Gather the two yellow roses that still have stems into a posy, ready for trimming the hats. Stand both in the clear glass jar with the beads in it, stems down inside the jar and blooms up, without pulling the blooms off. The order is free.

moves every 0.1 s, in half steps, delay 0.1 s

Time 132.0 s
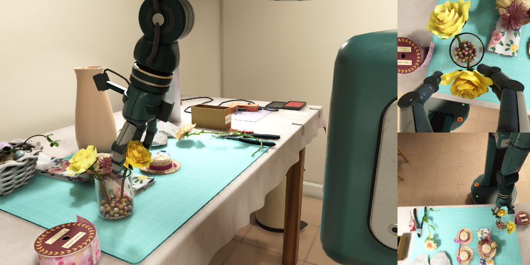C517 R469548379466593513528497596051t500464622i510525622m490534623e496439360

Rt500484500i500525501m500517500
Rt500488500i500520500
hold
hold
hold
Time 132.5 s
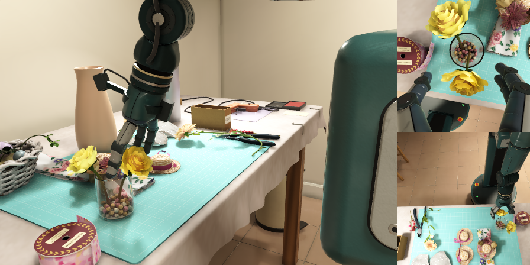C517 R469548379466593513528497596090t500447623i510551623m490552624e496439360

Ri500501500
hold
R504496501t500497500i500504500m500504500
R508486500
R511474496t500494500i500506500m500506500
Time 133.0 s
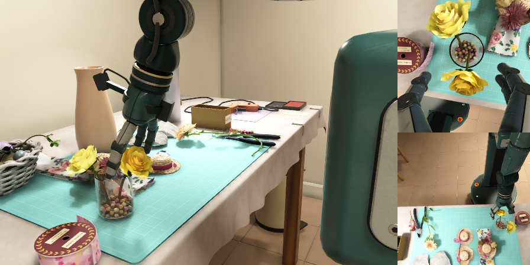C517 R470548379466593513528496596093t500446622i510553623m490553623e496439360

R513462495t500494500i500506500m500506500
R515448495502500502500t500495500i500505500
R513434497501500506500t500496500i500504500m500504500
R509428496500498508500
R509428498500498508500m500501500
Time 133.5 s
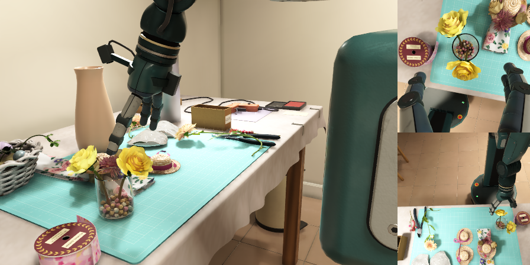C517 R472535378464592514528496596106t500438622i510562623m490562623e503429355

R506436499503500507500
R506448499501500506500
R502464498
R502482498500500502500
hold
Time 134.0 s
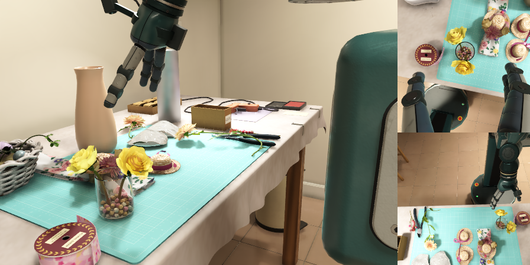C517 R473520378459590515528496596106t500436622i510563623m490563623e515419347

hold
hold
hold
hold
hold
